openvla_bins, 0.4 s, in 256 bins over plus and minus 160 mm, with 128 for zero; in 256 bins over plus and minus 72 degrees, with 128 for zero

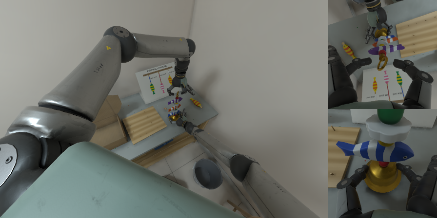R 94 67 938, -42 -30 86, 84 -48 24, 64, tips 0 -42 146, 23 103 128, 0 40 147, -23 103 128. L 92 -98 738, 0 62 79, -99 13 -10, 46, tips 0 33 129, 23 -101 130, 0 -31 131, -23 -103 129. Base. Head 23 52. Camera 809, 0 -62 -79

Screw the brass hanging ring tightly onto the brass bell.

128 128 128 128 128 128 99 128 128 128 128 128 128 128 128 128 128 128 128 129 128 128 128 75 61 93 128 128 128 128 128 128 128 128 128 128 128 128 128 128 128 128 128
